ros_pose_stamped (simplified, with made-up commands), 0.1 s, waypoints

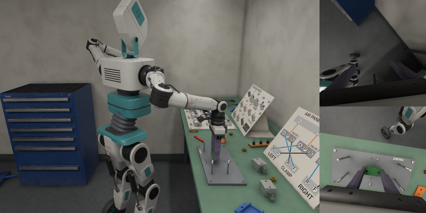R 124 -582 52, 0 1 -100, 72 70 0, 57. L 345 369 210, 0 0 -100, 98 17 0, 128. Base. Camera -748 -1087 602, 67 69 -29, 71 -70 -2
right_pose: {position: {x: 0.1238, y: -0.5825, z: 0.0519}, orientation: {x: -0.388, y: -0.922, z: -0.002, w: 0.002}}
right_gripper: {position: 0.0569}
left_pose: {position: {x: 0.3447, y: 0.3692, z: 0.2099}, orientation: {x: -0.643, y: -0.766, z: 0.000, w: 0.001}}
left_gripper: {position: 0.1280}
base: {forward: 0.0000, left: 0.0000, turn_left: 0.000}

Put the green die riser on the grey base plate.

right_pose: {position: {x: 0.1238, y: -0.5824, z: 0.0341}, orientation: {x: -0.388, y: -0.922, z: -0.002, w: 0.003}}
right_gripper: {position: 0.0461}
left_pose: {position: {x: 0.3447, y: 0.3693, z: 0.2094}, orientation: {x: -0.643, y: -0.766, z: -0.001, w: 0.000}}
base: {forward: 0.0001, left: 0.0000, turn_left: -0.001}
